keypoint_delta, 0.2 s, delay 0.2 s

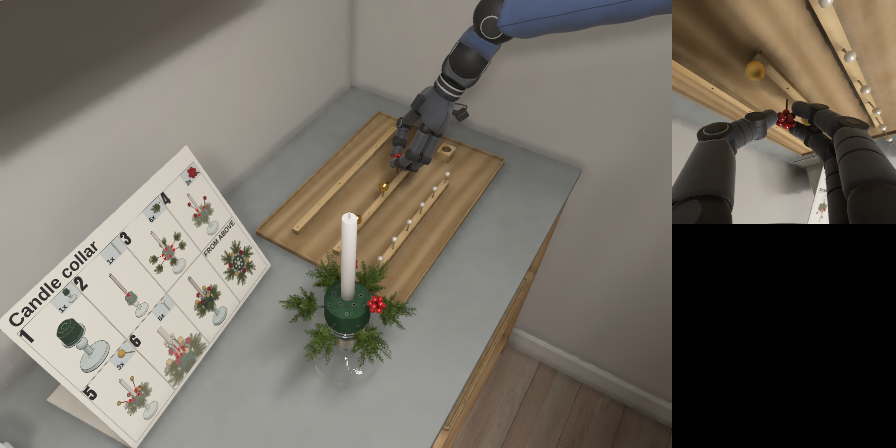R 140 804 959, -45 89 -6, 19 3 -98, 16, tips 0 -20 176, 15 19 178, -15 18 178. Base. Camera 898, 0 73 68, 100 0 0

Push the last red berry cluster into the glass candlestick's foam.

R502499500502500485496499514t500503499i500496499m500497499 B500500500
